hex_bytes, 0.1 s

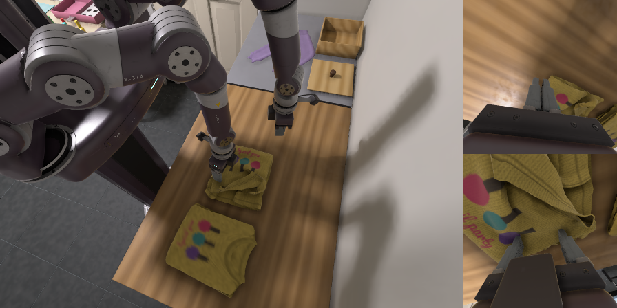R -79 702 326, -8 100 -4, -45 -7 -89, 74. L 123 616 426, 1 100 0, -4 0 -100, 7. Base. Camera 728, -6 87 48, 100 7 0

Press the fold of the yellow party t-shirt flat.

7FD81E7FB8008008001A9800800800800800800E86800800800
